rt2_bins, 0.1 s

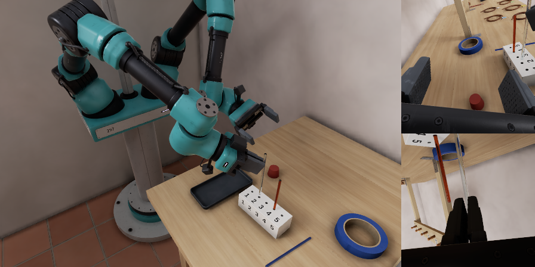R 804 48 170, 58 67 -46, -75 66 1, 5. L 692 181 166, 99 1 -10, -4 -90 -44, 94. Camera 1126 -316 612, -69 43 -58, 56 83 -4

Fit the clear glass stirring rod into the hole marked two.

0 128 128 125 128 128 128 255 128 128 128 128 128 128 0
